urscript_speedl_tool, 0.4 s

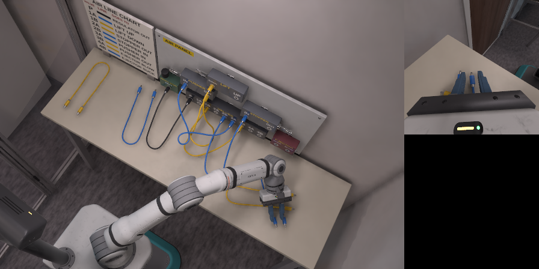R 351 1618 336, 15 71 -69, -98 -1 -21, 28. Base. Camera 2536, 4 92 39, 100 -4 0

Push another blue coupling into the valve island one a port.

speedl(in_tool([-0.003, 0.000, 0.004, -0.01, 0.00, 0.01]), a=5)
rq_move(189)
set_base([0.000, 0.000, 0.000])
